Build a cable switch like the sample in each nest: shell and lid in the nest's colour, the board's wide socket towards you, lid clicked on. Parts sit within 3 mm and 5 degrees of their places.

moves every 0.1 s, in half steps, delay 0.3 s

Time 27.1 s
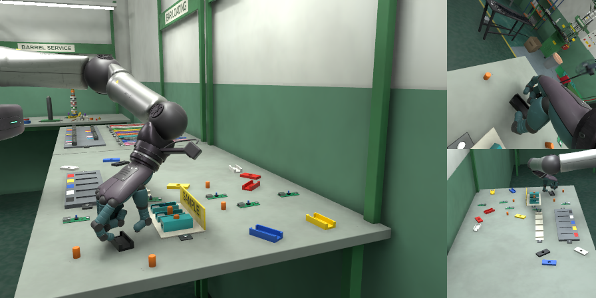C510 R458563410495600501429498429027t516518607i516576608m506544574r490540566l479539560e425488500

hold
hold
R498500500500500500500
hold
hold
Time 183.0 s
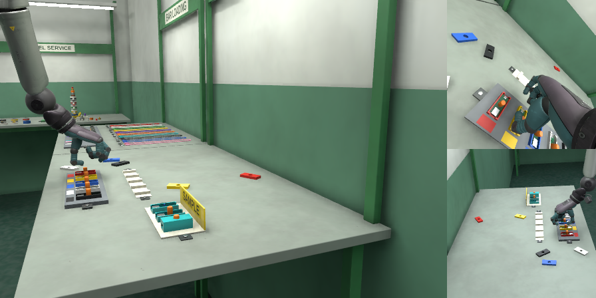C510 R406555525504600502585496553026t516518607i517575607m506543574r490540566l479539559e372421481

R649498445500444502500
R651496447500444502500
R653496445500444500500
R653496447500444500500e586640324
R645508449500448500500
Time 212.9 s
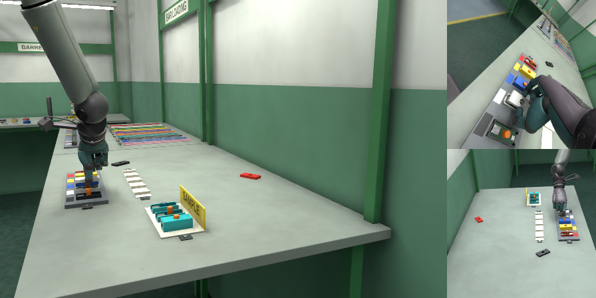C510 R414558489499600499463500593013t518527607i517566608m506545563r490542556l478542551e408429428

R498512498
R498516496
R498520498
R498514498
R498506498
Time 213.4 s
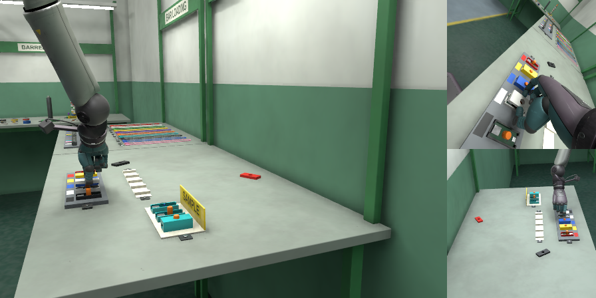C510 R413560489499600499461501592013t518527606i517565608m506545563r490542556l478542551e409430429

hold
Rt500507497i502491496r500501499
hold
Rt499506498i501492497
Rt500505498i501494497
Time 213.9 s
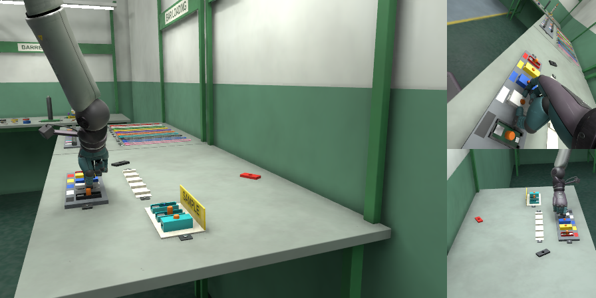C510 R413563489499600499461501592012t517527606i517565608m506545563r490542556l478542551e410433429

Rt500502499i500498499
R500498500t500499500i500501500
R498496500t500496500i500503500
R498492500500502500500t500494501i500505500
R498484498502522498500t497488501i498512499m500499505r500498504l501498503
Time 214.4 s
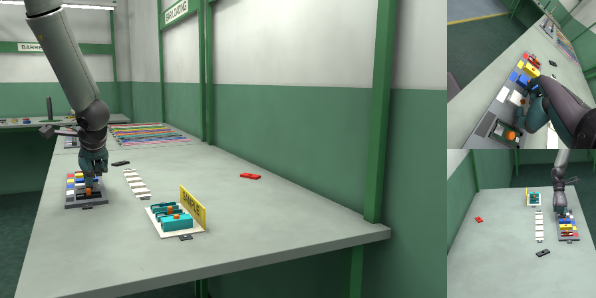C510 R413563489499600499461501592013t517528606i518566608m506545563r490543556l478542551e411433429

R498478498502544498500t498492500i498509500m500498507l500499503
R498482496502570498500i499505500m500498508r500498507l500498505
R496492494500586500500t501500499m500500506l500499503
R494500492498596500500m500501504r500500504e524620318
R496498492500602500500r500500502l500500502e522658328
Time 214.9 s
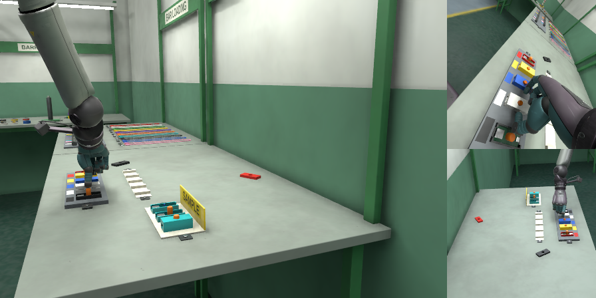C510 R413560489500600500477500597029t515516607i516577607m506543568r490541559l478541554e409431425

R502494496502606498500r500500502e519672372
R504492498502612496500m500500501r500500502
R502494498500608496500l501500501e530634495
R500498498500594498500l501500501
R498502500500568498500
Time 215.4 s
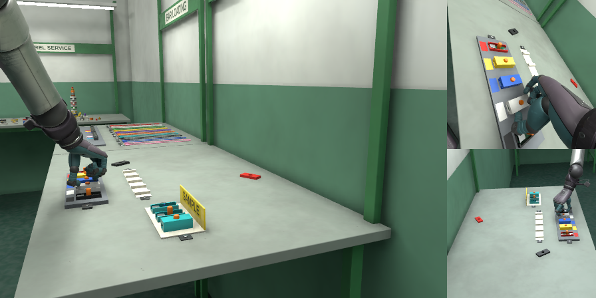C510 R413560488499600500550501587028t516517607i516577608m506544574r490540565l478540558e413455392

R498504500500538498500l500500501
R498502500498514498500l500499501
hold
hold
hold
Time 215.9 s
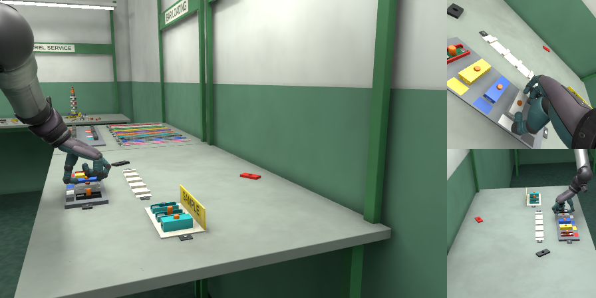C510 R413560488500600501588500547028t516517607i516577608m506544574r490541566l479540559e419475395

hold
hold
R498500500
R498502500
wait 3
R498502498
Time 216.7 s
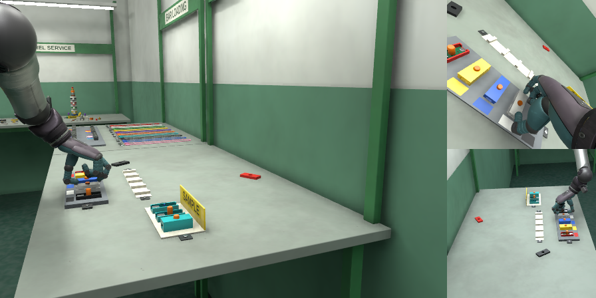C510 R413560488500600500588500547028t516517607i516577608m506544574r490541566l479539560e419475396

R498506498
R498510498500502500500e500520500
R498514498500506500500e502524504
R498520498t500499500
R498524496
R496524496
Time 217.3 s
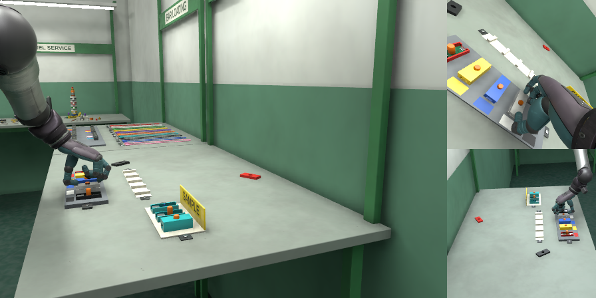C510 R413561488500600500589500546028t516517606i516577607m506544574r490541566l479539560e419476396

Ri500500502
Rt501498501
Ri500499502
Rt501497501
R498522498i499499503
R500510498
R500498498t502497501i500499503
R498488498t502497501
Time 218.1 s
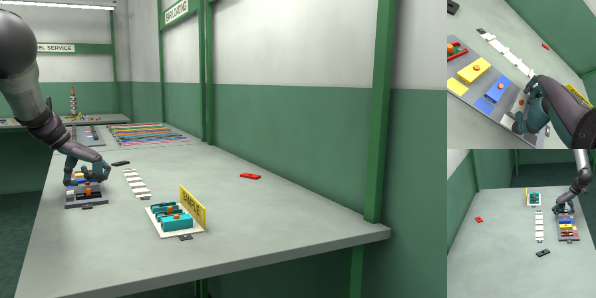C510 R413561488500600500589500545028t515518606i516578606m506544574r490541566l479539560e419478396

R496480498
R498472498t499500500
R498466500t499502500i500500499e496482494
R498460500i500500498
R498456498
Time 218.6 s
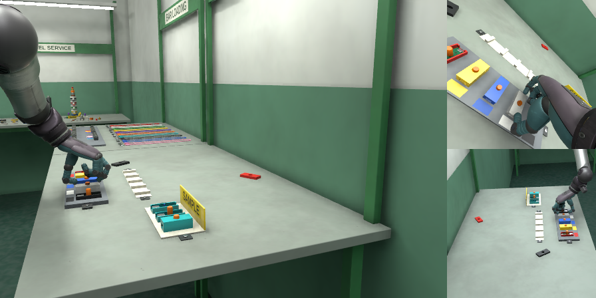C510 R413559488500600500590500545030t517515607i516577609m506544574r490541566l479539560e419476396

R498458498
R498466498
R498480498
hold
hold
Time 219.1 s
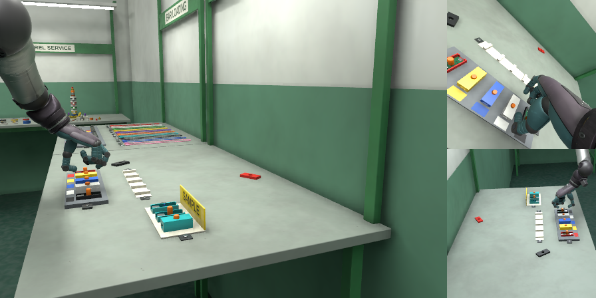C510 R413550488500600500590500545029t516517607i516577607m506544574r490541566l479539560e418470395

R498498500
hold
B500501500
B504508500
B511522500
B518536500
B522544500
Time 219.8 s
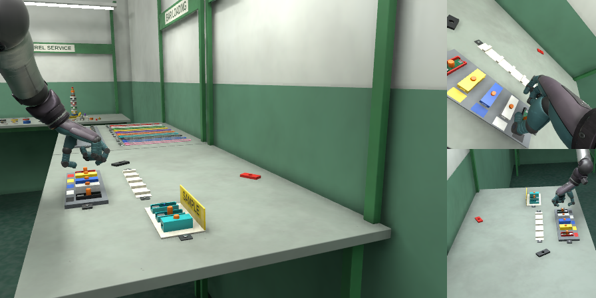C510 R413549488500600500589500545029t516517607i516577607m506544574r490541566l479539560e418467395

R500502504 B522545500
B519540500
B513529500
B506513501
hold
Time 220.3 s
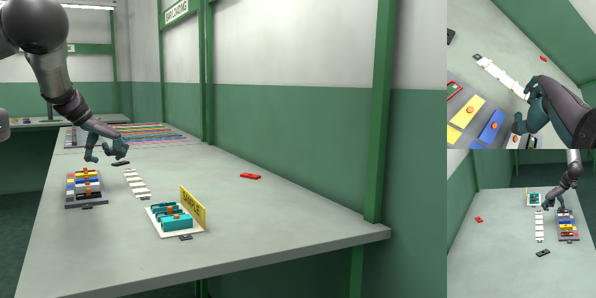C510 R423549507500600500589500545029t516517607i516577607m506544574r490541566l479539560e428468413

hold
hold
hold
hold
hold
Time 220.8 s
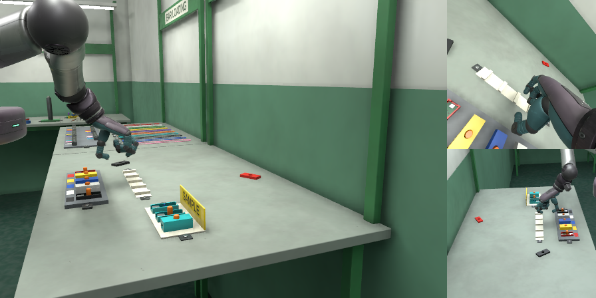C510 R427548513500600500589500545029t516517607i516577607m506544574r490541566l479539560e431467420

hold
hold
Re498472512
Re495440524
Re493416536
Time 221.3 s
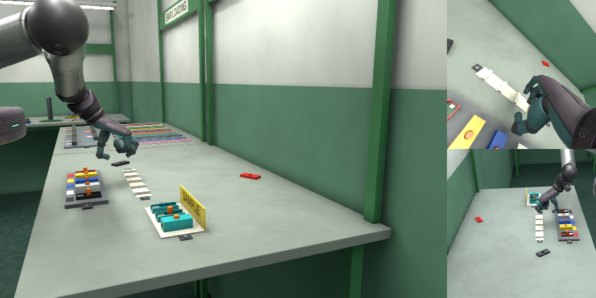C510 R427549514500600500589500545029t516517607i516577607m506544574r490541566l479539560e432467420

R498498500e489410544
Re485410548
Re481414552
Re477418551
Re475422553
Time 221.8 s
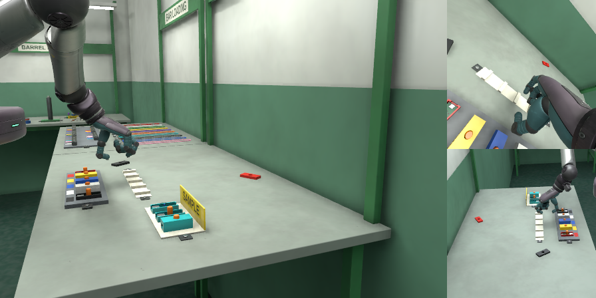C510 R427549514500600500589500545029t516517607i516577607m506544574r490541566l479539560e431455426

R502498498t500502499e473430553
R520498500502498496500i500499500e475446539
R546496505504494490500t500501499e486474514
R580494510508488482500
R610494512511484476500
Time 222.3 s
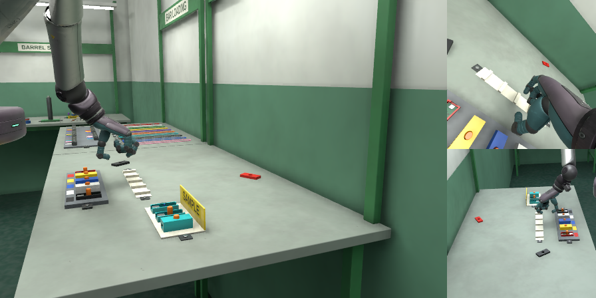C510 R427549514500600500589500545028t516517607i516577607m506544574r490541566l479539560e426437437

R632496515511482474500
R644498517509482474500e517542466
R650500517506482478500e519544474
R654502517504480482500e520544486
R654504519500480488500e520534508
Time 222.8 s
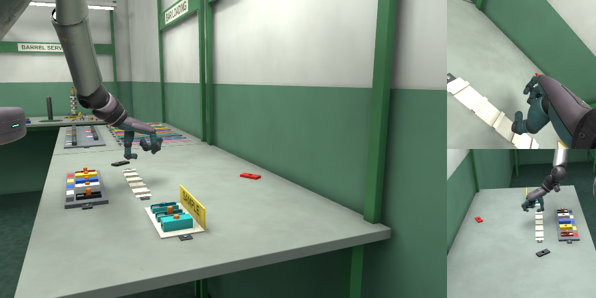C510 R449548517514599507583485553027t516518606i516576607m506544574r490541566l479539560e425437436

R654510519498480496500
R656514522494482504500
R656516522492482510500
R650514523490482514500
R644512523490482516500
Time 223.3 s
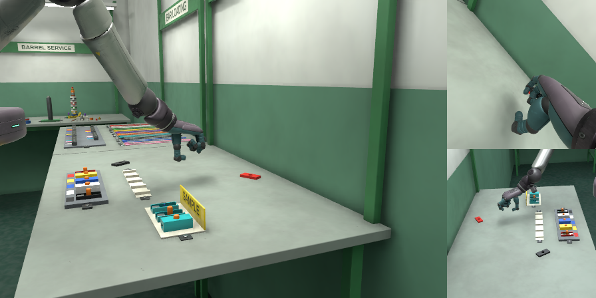C510 R484550522521597510573477565027t516518606i516576607m506544574r490541566l479539560e429444436

R624514523490484518500
R600522518490486516500
R582530514492488516500
R558536509494492512500
R534544505496494508500
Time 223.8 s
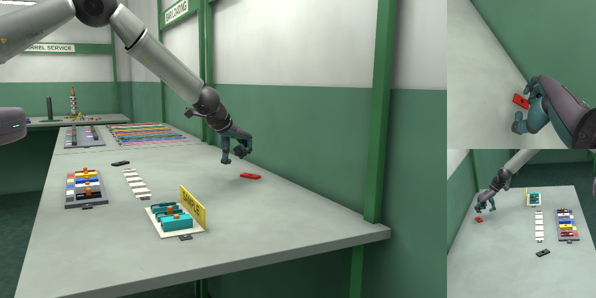C510 R515555526508600504565492575027t516518606i516576607m506544574r490541566l479539560e432450467

R512536502
R502520498
R500504498500500500500
hold
hold
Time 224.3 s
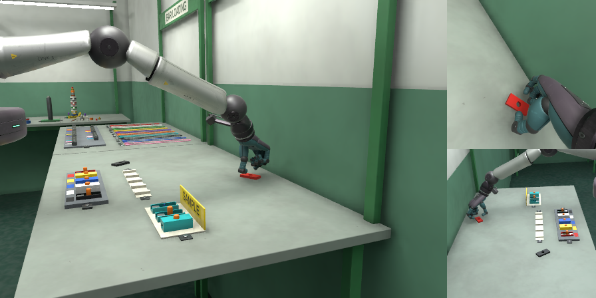C510 R525563528500600500561500579027t516518606i516576607m506544574r490541566l479539560e435472478

R498500498i500499500
R498510498t501511500i501489500
R498520496t500502500i500497500
R498520496t500502500i500497500
R498516496t500502500i500499500
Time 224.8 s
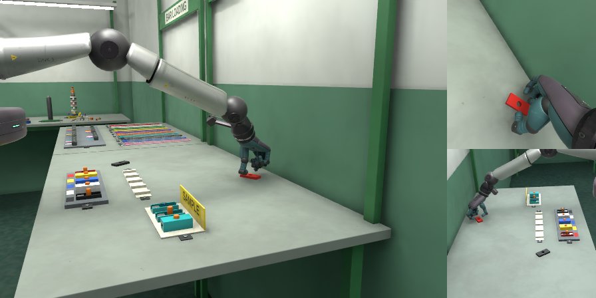C510 R525564528500600500561500579026t516518606i516575607m506544574r490541566l479539560e435474478

Rt500501499i501494498m500500499r500500499l500501499
Rt501501500i501496500m499500500r500499500l501500500
Rt501503500i500496500m500500501
Ri500498501m500500501r500500501
Rt501504500
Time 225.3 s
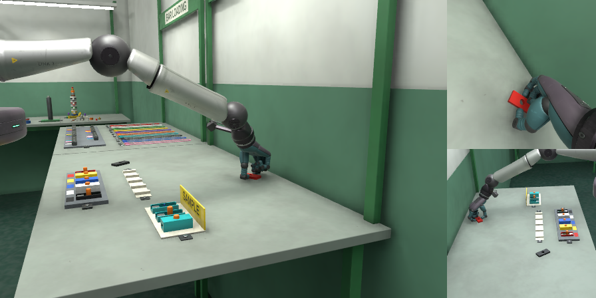C510 R525568528500600500561500579016t516524606i517567607m506544574r490541565l478539559e436477478

R496496498t500501499i500498499m500500499r500501500
R496478498t500505498i501494498m500500497r500500497l500500498
R490454498500502500500t500508497i501491496l500500497
R466434501500508498500m500500497r500500497
R434430501500512500500t501509497i502490496m500500497r500500497l501500497
